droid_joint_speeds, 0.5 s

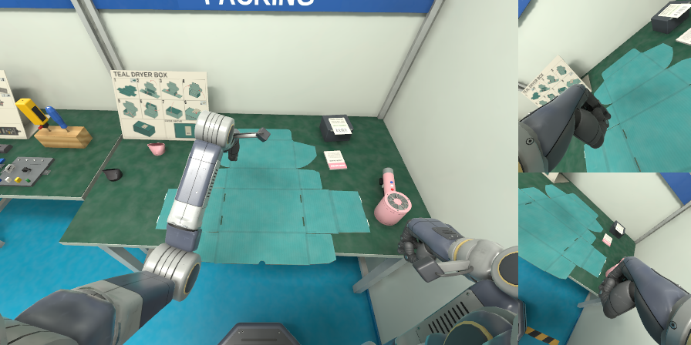R joints 29 2 22 142 30 -115 -31, 291 -314 254, 0 0 -100, 100 0 0, 0, tips 24 47 81, 17 52 126, 6 44 77, -10 40 70, -22 38 62. L joints -13 39 -6 83 -7 -86 17, 594 76 228, 0 0 -100, -100 0 0, 0, tips 21 -44 81, 17 -48 125, 7 -43 74, -9 -40 67, -22 -38 60. Torso joints 648. Base. Head 0 50. Camera 110 -1 744, 64 0 -77, 0 -100 0

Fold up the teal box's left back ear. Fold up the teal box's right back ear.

[0.00, 0.00, 0.00, 0.00, 0.00, 0.00, 0.00, 1.00, -0.006, -0.004, -0.002, 0.000, -0.008, -0.003, 0.000, 0.000, 0.000, 0.000, 0.001, -0.004, 0.000, 0.000, -0.002, 0.17, 0.09, -0.23, -0.10, 0.20, 0.12, 0.02, 1.00, 0.000, 0.000, 0.000, 0.000, 0.000, 0.000, 0.000, 0.000, 0.000, 0.000, 0.000, 0.000, 0.000, 0.000, 0.000, 0.000, 0.000, 0.000, 0.000, 0.00, 0.00]
